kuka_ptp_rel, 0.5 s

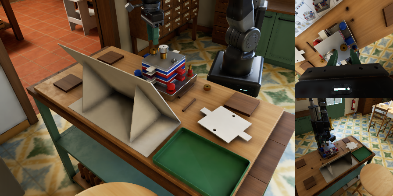R joints 38 21 79 0 80 5, 378 -328 215, 0 0 -100, -68 -74 0, 39. Torso joints 328. Base. Camera 1228 34 645, -71 -34 -62, -39 92 -6

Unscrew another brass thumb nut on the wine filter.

PTP_REL {A1 -0.03, A2 0.98, A3 2.34, A4 -0.01, A5 -3.20, A6 61.41}
